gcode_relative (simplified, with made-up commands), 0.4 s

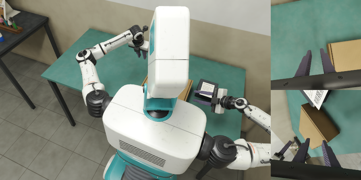R 462 -126 150, 31 79 -53, -68 -20 -70, 40. L 603 278 195, 38 0 -93, 0 -100 0, 29. Base. Camera -290 -77 1018, 58 26 -77, 42 -91 1

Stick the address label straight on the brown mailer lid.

T1 G91 G1 X11.4 Y-28.5 Z-6.1 A0.4 B-11.6 C-9.1 S37.3
